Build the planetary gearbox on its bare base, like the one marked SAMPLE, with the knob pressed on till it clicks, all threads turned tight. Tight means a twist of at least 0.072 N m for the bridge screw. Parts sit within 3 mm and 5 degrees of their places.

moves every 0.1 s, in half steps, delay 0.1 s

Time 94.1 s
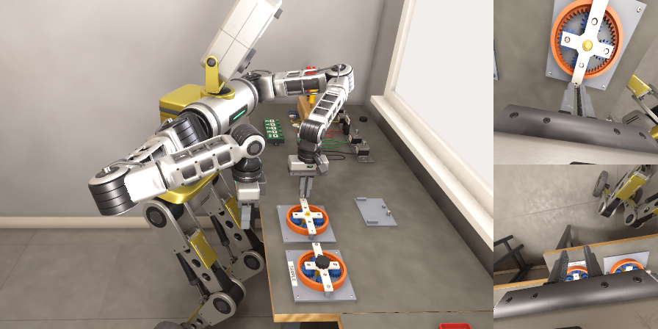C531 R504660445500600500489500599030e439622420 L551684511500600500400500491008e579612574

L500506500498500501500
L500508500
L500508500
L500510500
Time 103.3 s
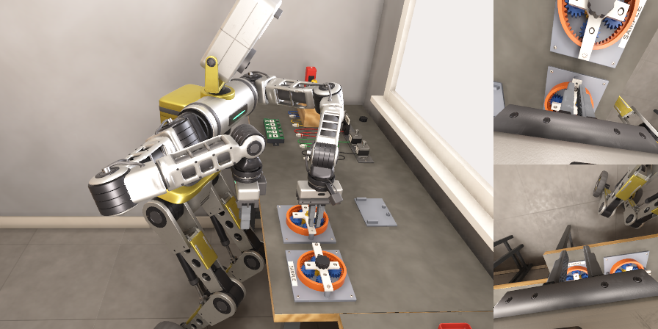C531 R504660445500600500489500599030e439622420 L553684474500600500400500492008e566618544

L500500500
hold
hold
L500504500
L500506500
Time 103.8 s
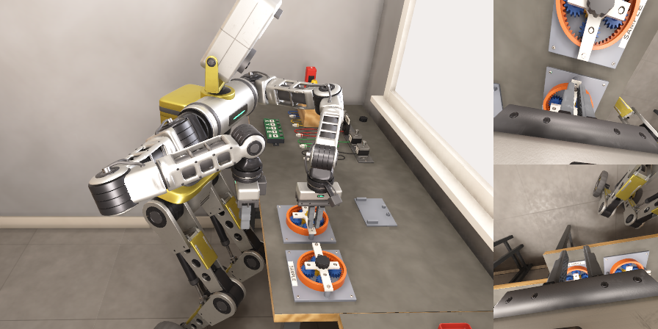C531 R504660445500600500489500599030e439622420 L553684474500600500400500492008e566618544

L500506500
L500506500
L500508500
L500508500
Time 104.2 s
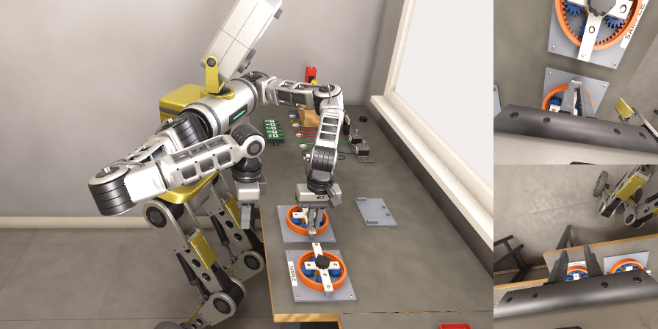C531 R504660445500600500489500599030e439622420 L553686474500600500400500492008e566619544

L500508500
L500508500
hold
hold
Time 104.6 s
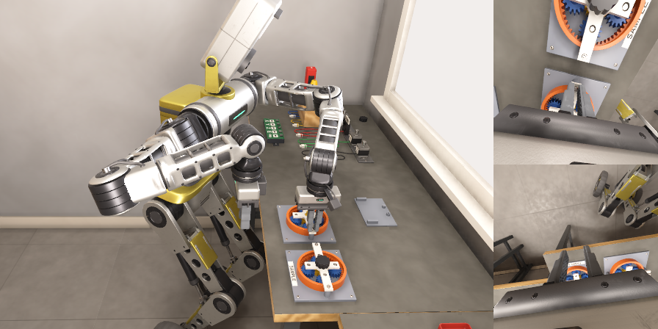C531 R504660445500600500489500599030e439622420 L553687474500600500400500492008e566620544

R494510485 L502502499500500500512
R485522471 L500498500
R477536457 L501480502
R476542453 L501460510
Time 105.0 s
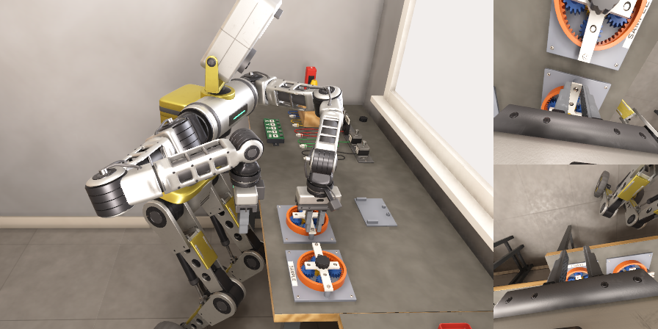C531 R502663441500600500489500599030e433626421 L553687474500600500400500492020e566619544

R481538464 L504450534
R490530480 L506452557
R498516492 L506470542e526496538
Le514530513
